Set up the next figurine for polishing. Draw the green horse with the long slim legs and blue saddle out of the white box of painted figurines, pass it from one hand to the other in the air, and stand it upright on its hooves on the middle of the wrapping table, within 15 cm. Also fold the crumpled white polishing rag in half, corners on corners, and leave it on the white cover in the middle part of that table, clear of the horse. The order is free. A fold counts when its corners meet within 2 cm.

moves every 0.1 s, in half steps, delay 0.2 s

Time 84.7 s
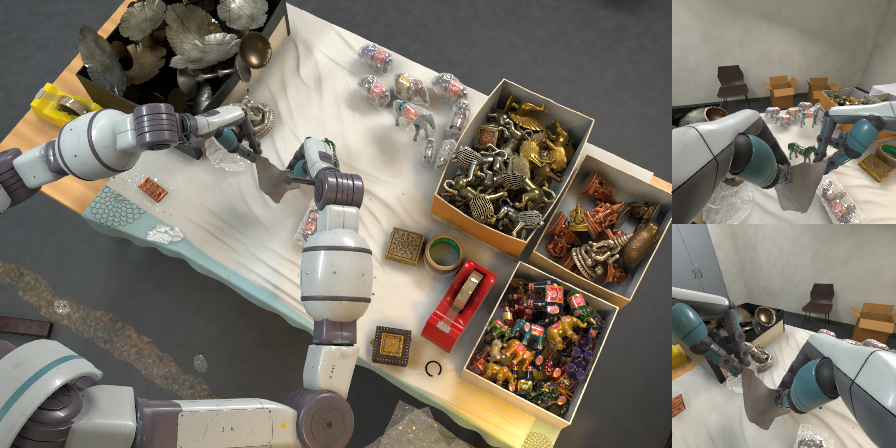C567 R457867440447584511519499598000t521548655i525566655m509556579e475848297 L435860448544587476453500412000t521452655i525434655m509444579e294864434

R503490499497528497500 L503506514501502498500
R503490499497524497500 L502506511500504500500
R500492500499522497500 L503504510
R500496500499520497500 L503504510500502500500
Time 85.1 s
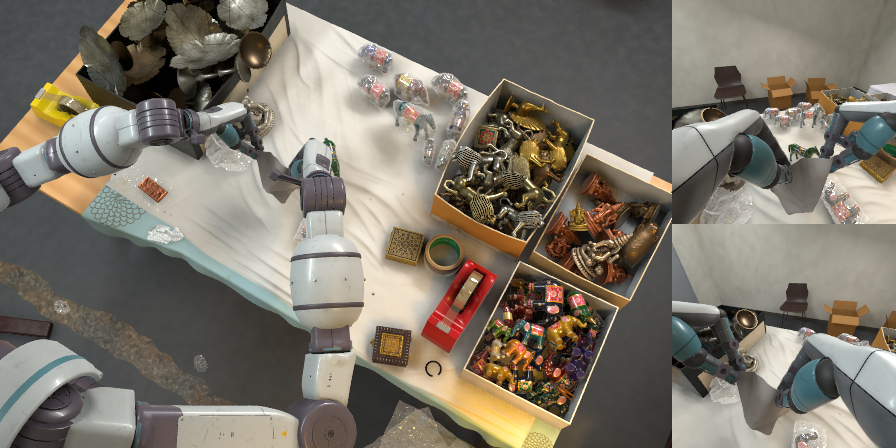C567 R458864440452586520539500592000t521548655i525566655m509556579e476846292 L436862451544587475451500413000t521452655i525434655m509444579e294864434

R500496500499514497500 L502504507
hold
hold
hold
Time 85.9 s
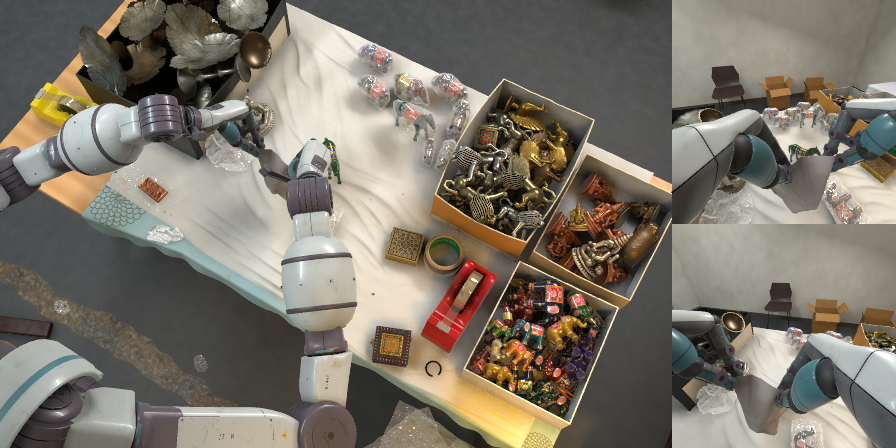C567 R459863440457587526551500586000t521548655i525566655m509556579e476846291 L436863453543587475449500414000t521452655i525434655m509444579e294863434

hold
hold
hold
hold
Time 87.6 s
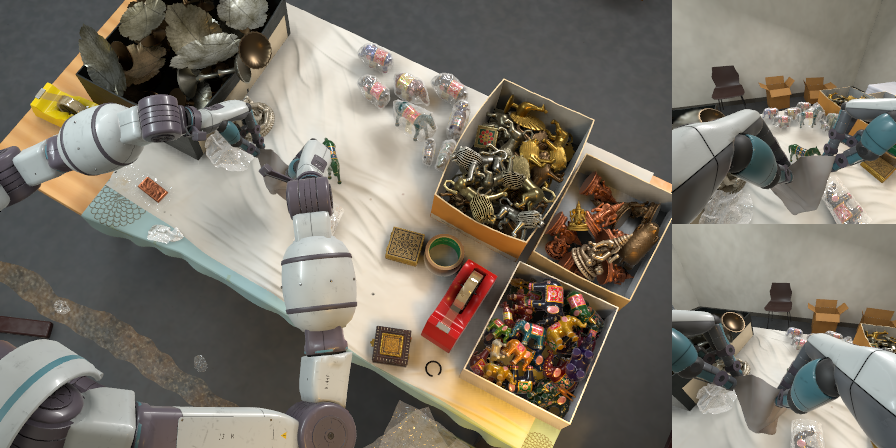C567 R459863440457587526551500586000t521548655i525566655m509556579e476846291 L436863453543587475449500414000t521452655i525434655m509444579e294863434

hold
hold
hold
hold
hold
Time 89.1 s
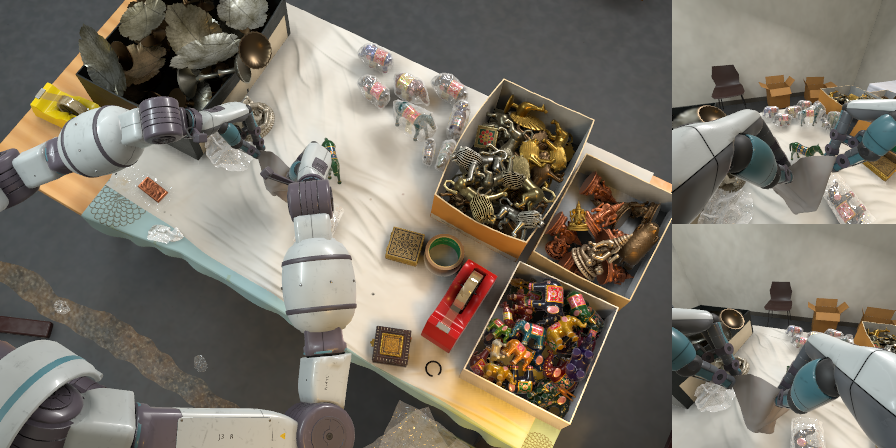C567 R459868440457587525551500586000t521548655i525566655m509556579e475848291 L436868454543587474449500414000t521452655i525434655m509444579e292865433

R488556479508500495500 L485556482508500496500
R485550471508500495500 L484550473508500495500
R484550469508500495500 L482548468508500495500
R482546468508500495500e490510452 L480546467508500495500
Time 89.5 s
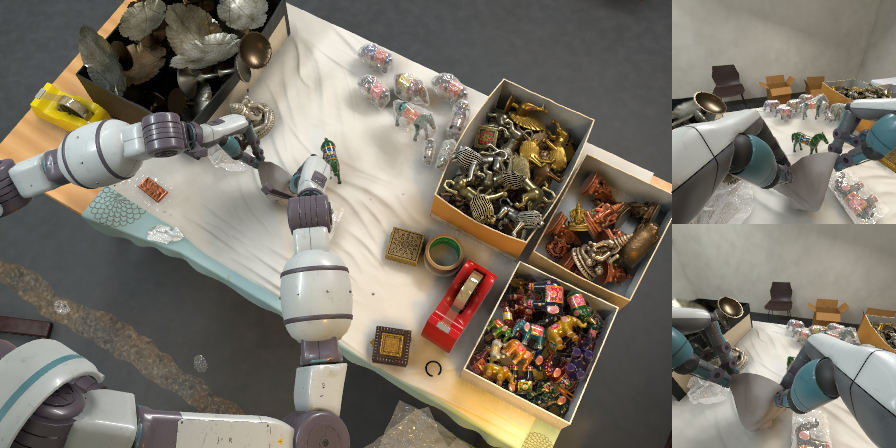C567 R458879440458587527551497586000t521548655i525566655m509556579e472853286 L434879454544587476449502414000t521452655i525434655m509444579e286870429

R481544465508500495500e490510452 L480544467508500495500
R477540462510500495500e489510449 L479542463508500495500
R476542461510500497500 L479542458508500495500
R476536460508502496500 L477536458508500495500
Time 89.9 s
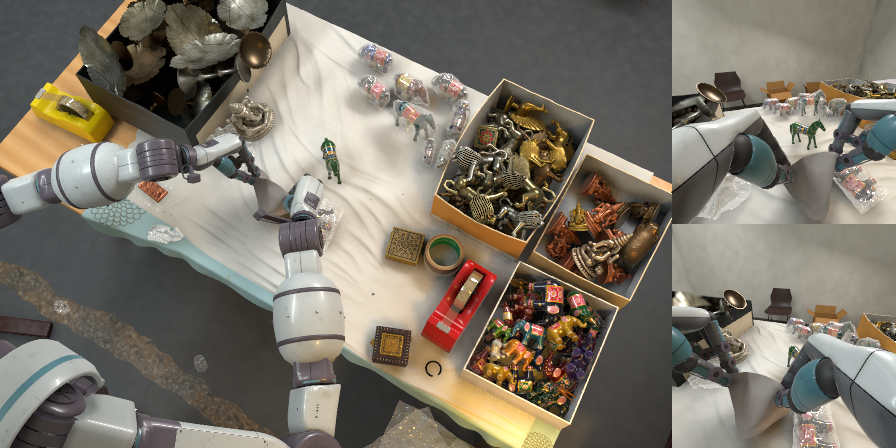C567 R454890433462586533550489586000t521548655i525566655m509556579e470856276 L430890447548586483449511414000t521452655i525434655m509444579e279877423

R477536458508502495500 L476536460508500495500
R474536459508500495500 L476534460508500495500e463522466
R476534460508500496500 L477534458508500496500
R478530460506500496500 L476530460508500496500
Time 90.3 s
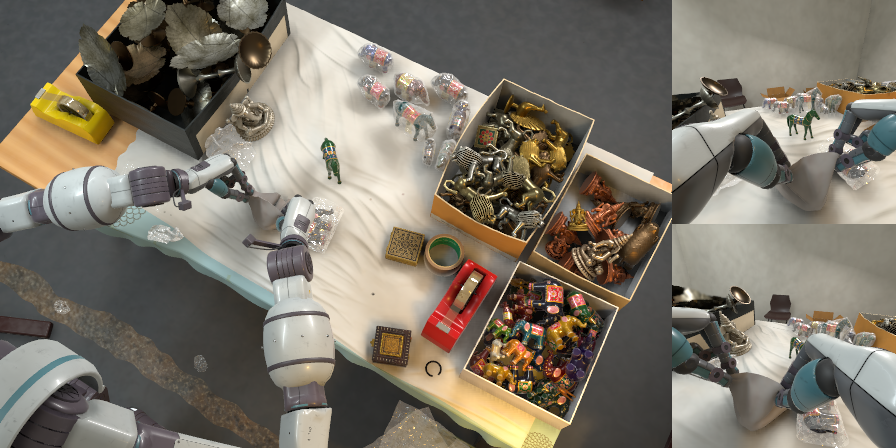C567 R449898424465585539550482584000t521548655i525566655m509556579e466859266 L425898439551585488450518415000t521452655i525434655m509444579e271884415

R476532460505500498500 L476530460506500496500
R476526460505500498500 L476528460
R476526460 L476526460503500499500
R477522462503500499500 L477524462503500499500e474512472
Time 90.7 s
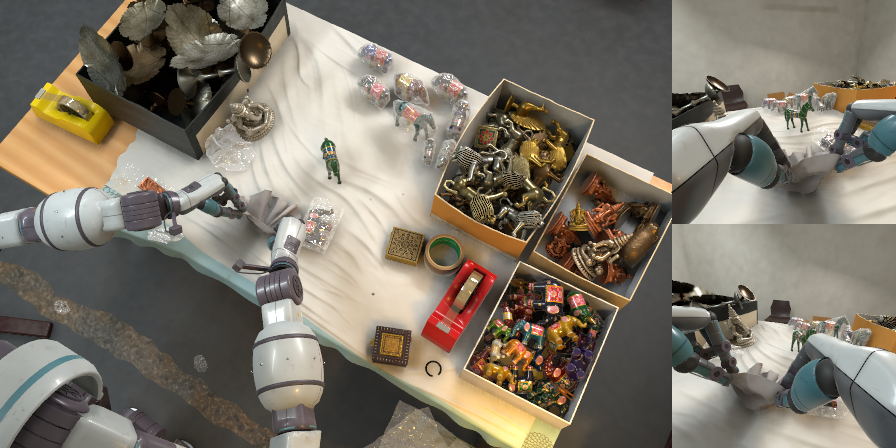C567 R445904417468584543550477584000t521548655i525566655m509556579e462861256 L421904431553584492450523416000t521452655i525434655m509444579e264889407

R477524462 L477522462503500499500e473510473
R476522461503500499500 L477520462e474510472
R476520460 L478520460503500499500e475512468
R478520460 L478520460
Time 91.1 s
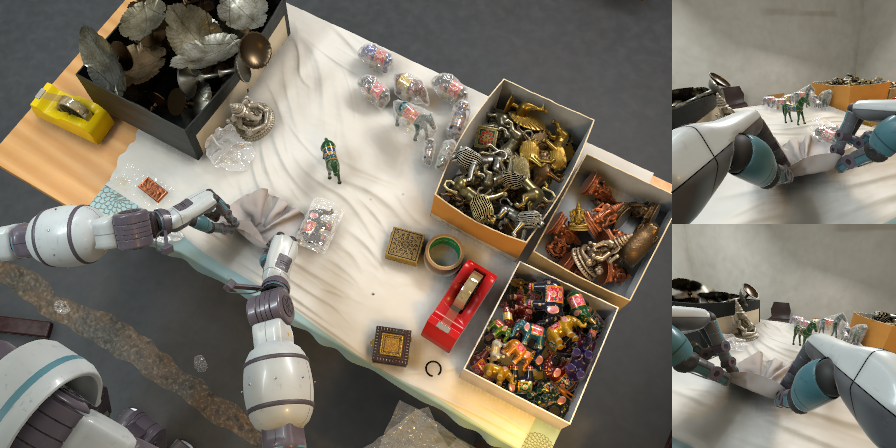C567 R440909409469584545549474583000t521548655i525565655m509556579e457863247 L416909423554584494451526417000t521452655i525434655m509444579e258892400

R479520465501500498500 L479520463
R487512478 L487514478
R495506492
hold
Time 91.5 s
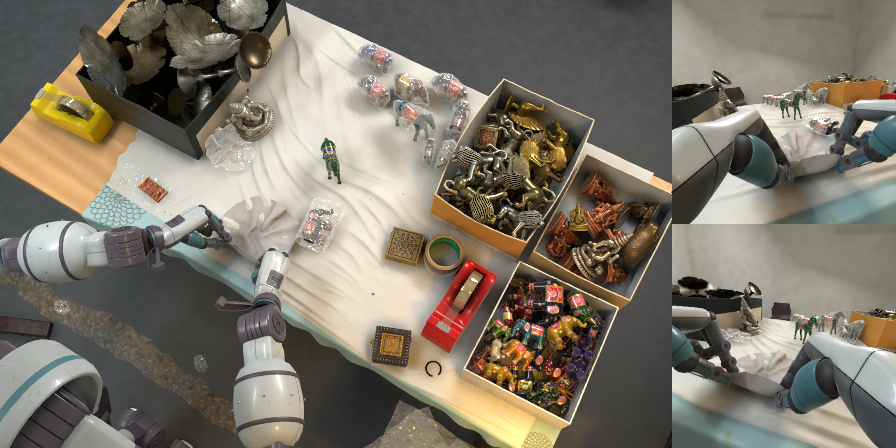C567 R435914400469583546549472583000t521548655i525565655m509556579e452863239 L410913414555583495451527417000t521452655i525434655m509444579e253894393

Rt501516495i502487495
Rt501515496i502488496
Rt501516495i502486495
hold
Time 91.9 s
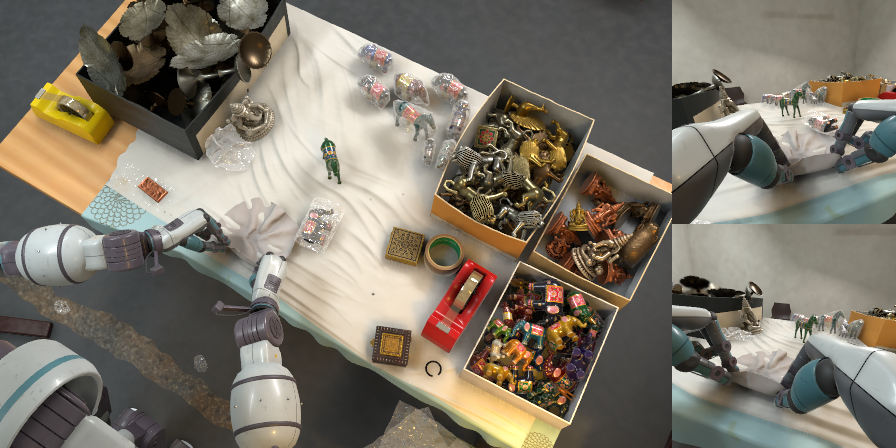C567 R434914399470583546549472583000t521548655i525566655m509556579e451864238 L410914413555583495451527417000t521452655i525434655m509444579e252894392

Rt501516495
hold
Rt501518494i503483494
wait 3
Ri503482494
Rt501519494
hold
hold
R507484511498502499500t502520493i503482493 L510482514497502501500
R515468522496504501500 L521466529495504502500
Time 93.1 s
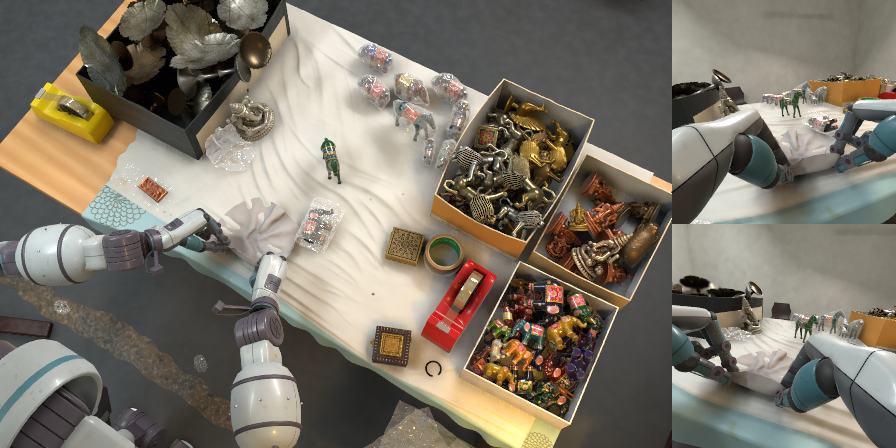C567 R434914399470583546549472583000t521549655i525566656m509556579e451864238 L410914413555583495451527417000t521452655i525434655m509444579e252894393

R522460533496506501500 L530460541492506505500
R525468537494506498500t501515495i502485495 L532468541489506507500e540470567
R526476539492506497500t501511497i502489497 L533478544489506507500
R528486540492508499500 L534488546489508507500
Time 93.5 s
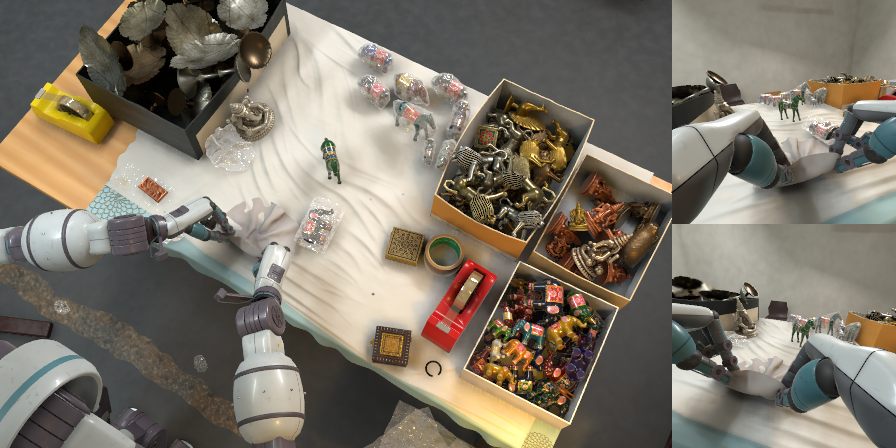C567 R438908404471585545552475582000t521549654i525567656m509556579e454863242 L414908419552585490448522418000t521452655i525434655m509444579e257892400

R528494540492508499500m500500501 L536496547488508509500
R530500541492508497500e508514550 L537498550488508509500
R528504540492508497500e505514551 L536502547491506507500
R527506537492508499500 L533504544491506507500
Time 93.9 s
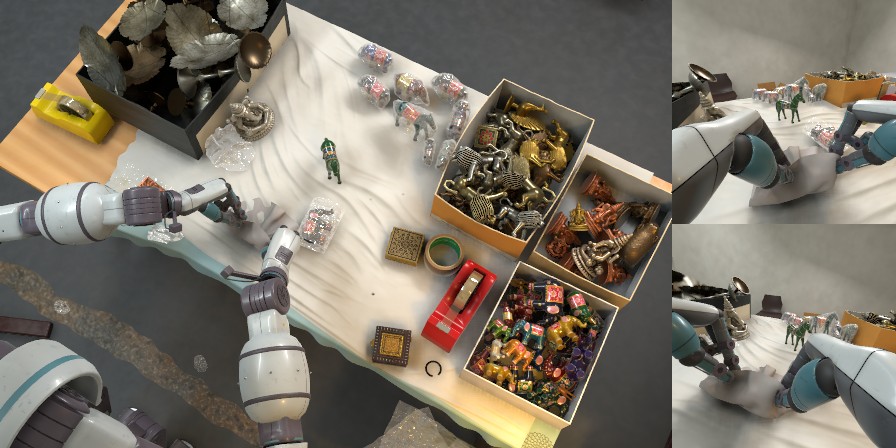C567 R444906412474587541556479580000t521548655i525566655m509556579e456866252 L422906428547586480443513419000t521452655i525434655m509444579e266885412

R524508534492508499500t501514495i502488496 L528510540492506505500
R523514532494506498500t500513496i501490497m500500499 L527514537492506505500e530476530
R520516528494506498500i501489497 L523520532494504504500e528480523
R517518523496506499500i501491497 L521520529495504502500
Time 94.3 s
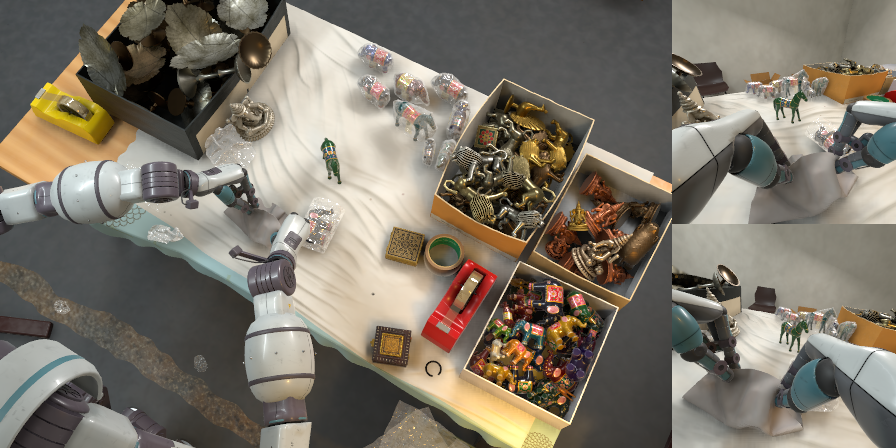C567 R449907419477590538560483578000t522548655i525566655m509556579e457869262 L428907436542587473439505421000t521452655i525434655m509444579e274880420

R516522521496506499500t501514496i502489496m500500501 L519526524495504502500
R514524520496504499500t501512497i502489497 L517524523497504503500
R514522520496504499500 L517524523496502505500
R513522517496504499500 L518522521497502503500
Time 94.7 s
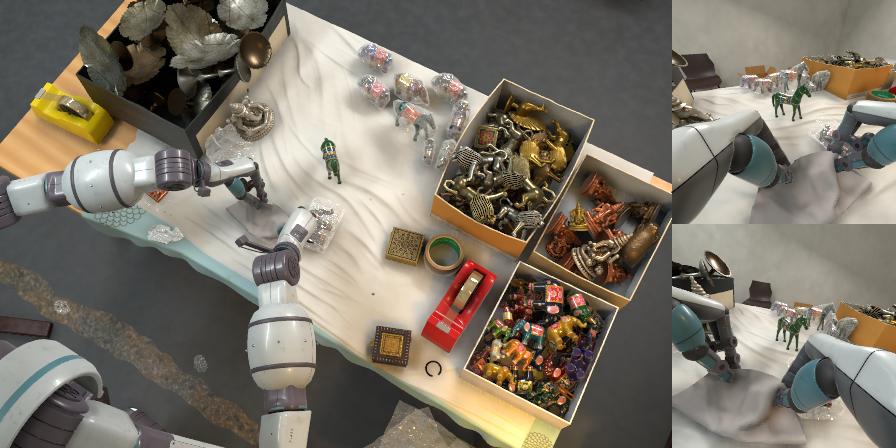C567 R453912425479591536563485576000t521549655i525567656m509556579e455872268 L433912442538587468436499423000t521452655i525434655m509444579e280876424

R509512512 L512514515497502501500
Rt501513496i502487496
R502508501t501515495i502485495m500500499
Rt501516495i502484495
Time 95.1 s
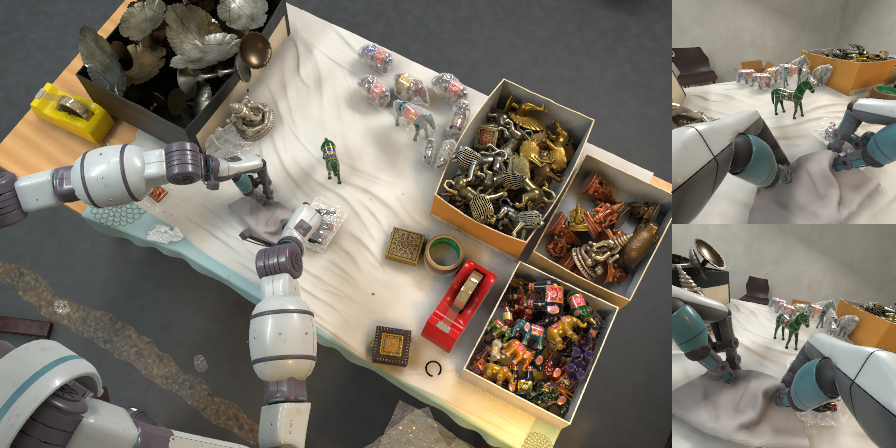C567 R455914428480592534564486575000t522549655i525567656m509556580e454874273 L435916446536586465435496424000t521452655i525434655m509444579e285875425

Rt501518494i503483494
Rt501519493i503482493
Rt501521493i503482493
hold
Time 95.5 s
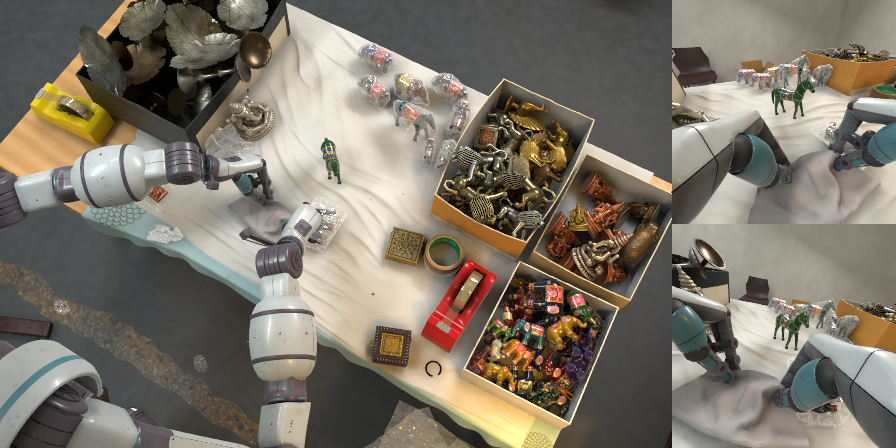C567 R456914428480592534564486575000t522548655i525566655m509556579e454874273 L435916446536586465435496424000t521452655i525434655m509444579e285875425

hold
hold
hold
hold
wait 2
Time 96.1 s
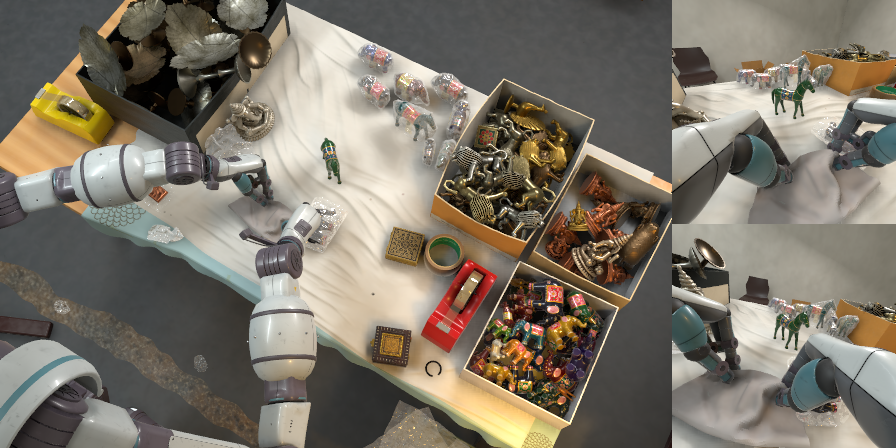C567 R455915428480592534564486575000t521550654i525567656m509556579e454874273 L435916446536587465435497424000t521452655i525434655m509444579e284875425

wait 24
Rt501518494i503481494 Lt502480493i503516494m500500501
R502506501t501508497i502491497m500499505 L502500501t501490496i501506497m500501505
R502504501t500494499i499505499m500499510 L503498503t500504498i499493499m500501510
R503502503t500491499i498515501m500501510 L502496505t500512499i498487500m500499509
R503500503t500487499i498514499m500501509 L502496505t500514499i498488499m500500508
R503494503t500487499i499509499m500500509 L502492505t500510500i499492500m500501506
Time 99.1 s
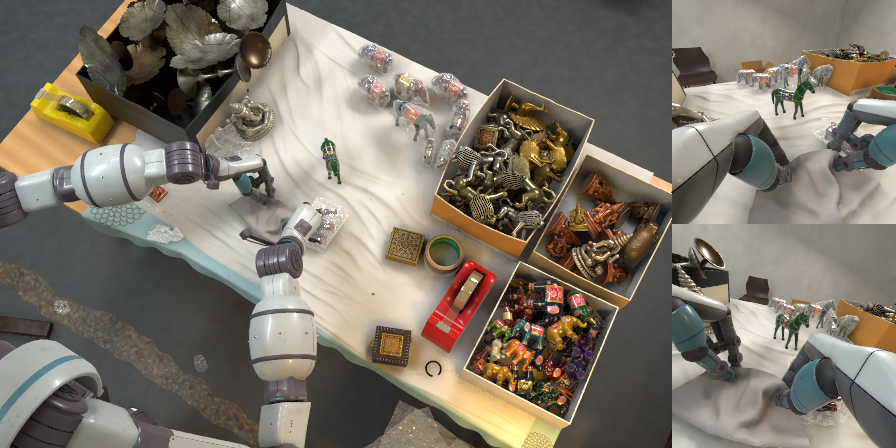C567 R456915428480592534564486575000t522548654i525569655m509554585e454874273 L435916446536587465435497424000t521452653i525431655m509445586e285875425

R502480501t500490499i500501499m500499507 L501480504t500503500i500498500
R504464501t500497500i500499500 L499466504
R504454499t500502500m500500499 L494458504i500501500
R506448494502500501500t500503501 L490454505502500501500
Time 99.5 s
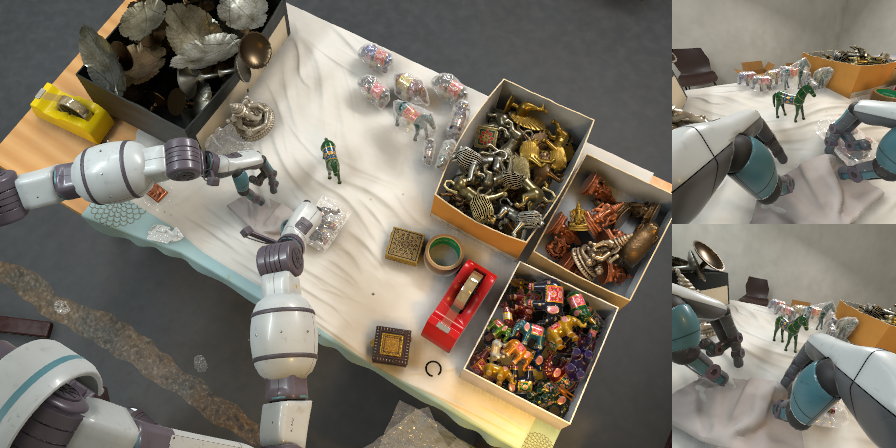C567 R456912429480592534564486575013t522534652i523580655m509555596e455874274 L436913447536587465435497424010t521463653i523420655m509446593e285874426

R514444478503498499500m500500497e531464473 L473446503507500498500e471484517
R526442458504494499500t500501500 L456442497514500497500e448486513
R536438441507492498500t500501500 L441440494517500493500e432490507
R539440433509492499500 L433440491520500492500e425494501
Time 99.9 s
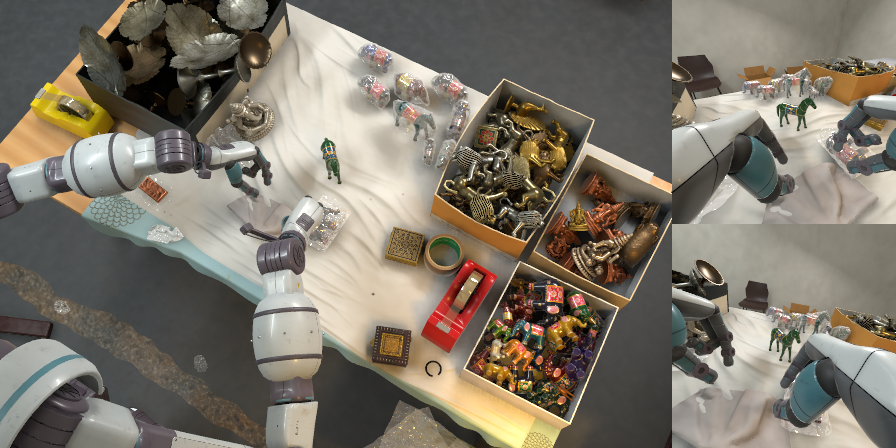C567 R459901425481592535564484575010t522536653i523579655m509555594e459869272 L432902448537587469435500424009t521463653i523421655m509446593e282871429

R540442429509490499500 L431440492522500491500e422492499
R541444432508490496500 L432442493522500493500
R539450440507492498500 L441450494517500493500
R530460451504494499500 L453460494515500495500
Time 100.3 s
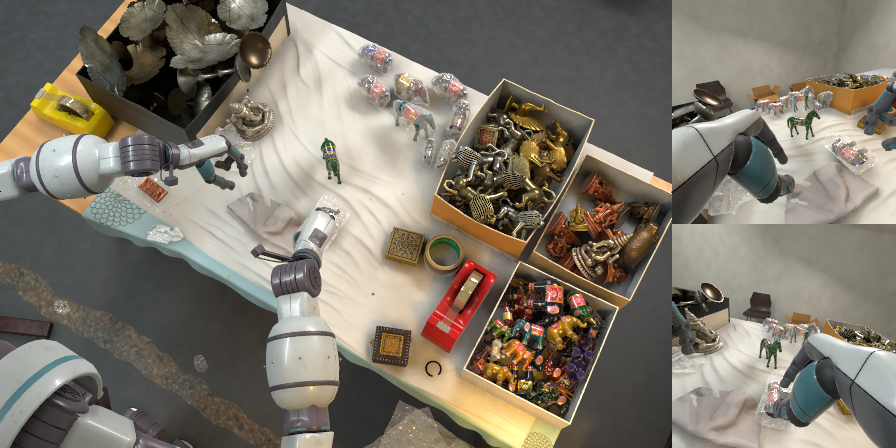C567 R466888412480590539558479578009t522537653i523579655m509555593e467854256 L418889447542589483436516425009t521463653i523421655m509446593e267870429

R518476473503496499500 L472478496
hold
hold
hold
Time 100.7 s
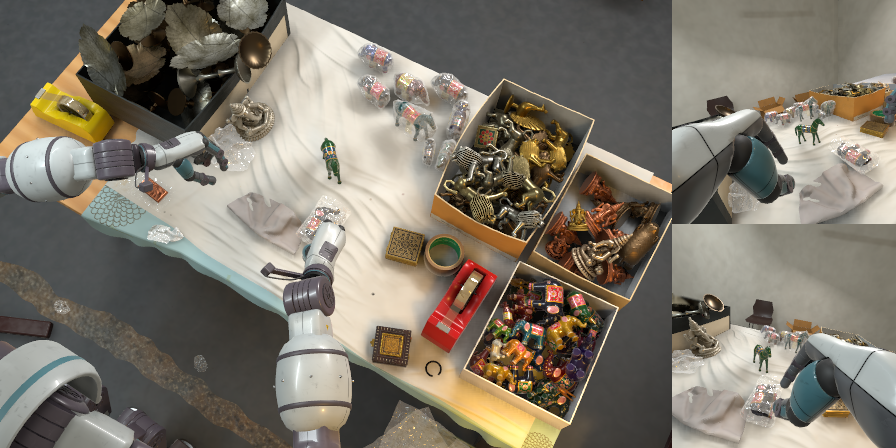C567 R471881403480589541555475580009t522537653i523579655m509555593e471838244 L410882446545589491437524426009t521463653i523421655m509446593e256868429

hold
hold
hold
hold
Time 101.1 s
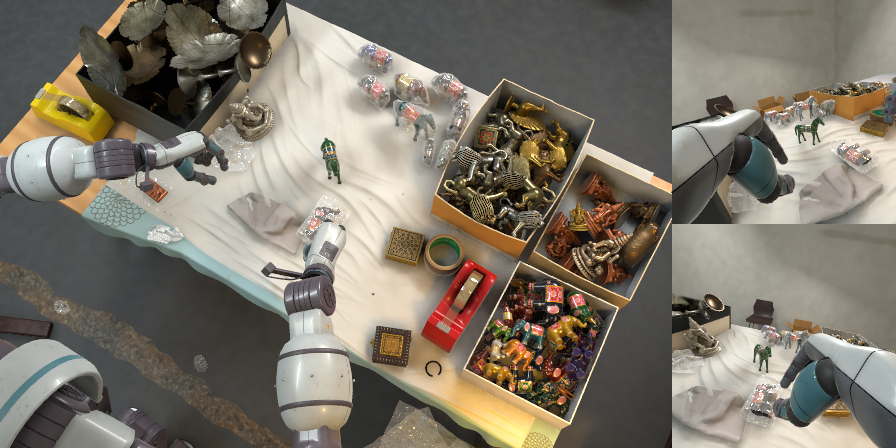C567 R471881403480589541555476580009t522537653i523579655m509555593e472838244 L410882447545589490437524426009t521463653i523421655m509446593e256868429

hold
hold
hold
hold
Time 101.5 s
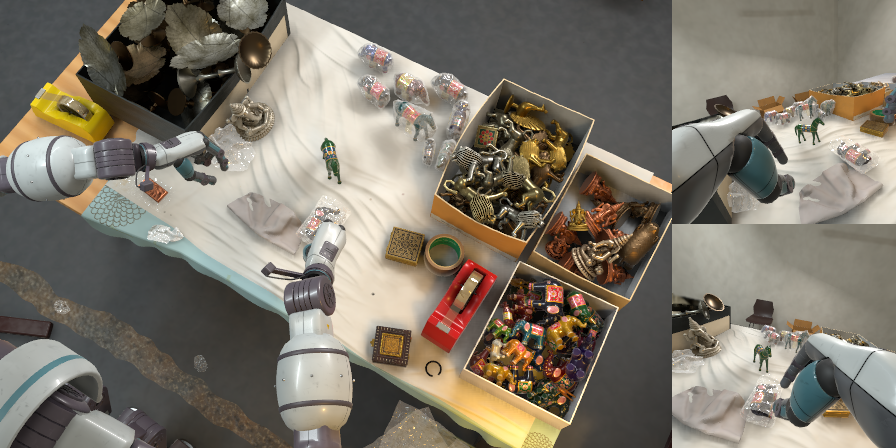C567 R471881403480589541555476580009t522537653i523579655m509555593e472838244 L410882447545589490437524426009t521463653i523421655m509446593e256868429

hold
hold
hold
hold
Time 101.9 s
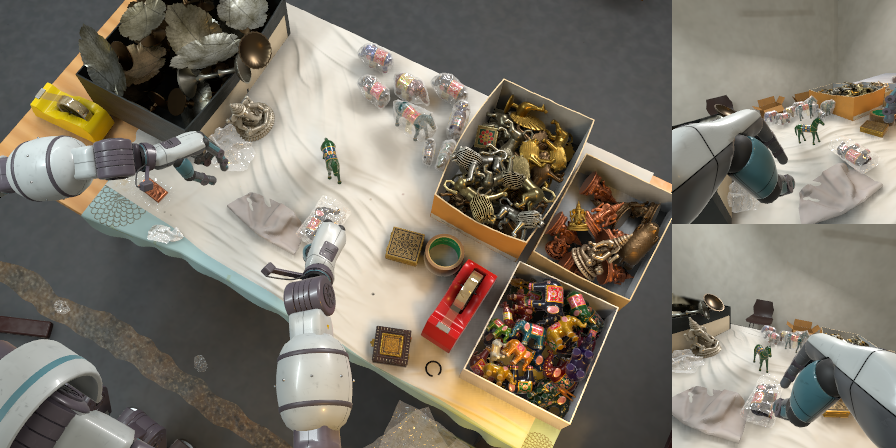C567 R471881403480589541555476580009t522537653i523579655m509555593e472838244 L410882447545589490437524426009t521463653i523421655m509446593e256868429

hold
hold
hold
hold
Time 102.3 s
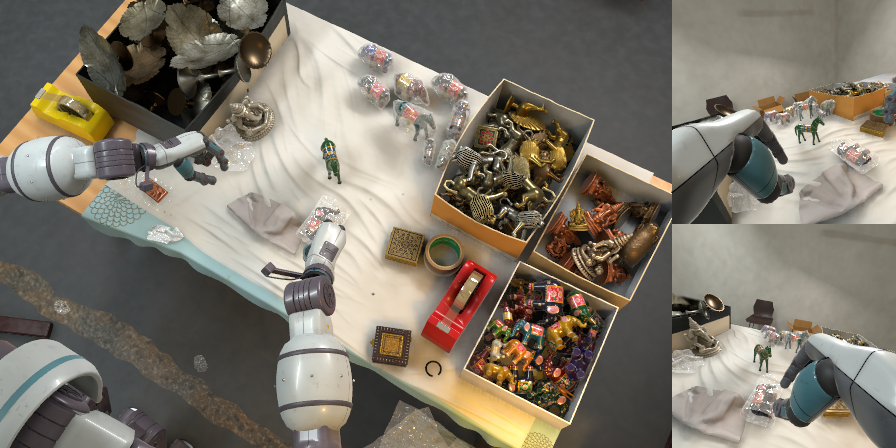C567 R471881403480589541555476580009t522537653i523579655m509555593e472838244 L410882447545589490437524426009t521463653i523421655m509446593e256868429

done
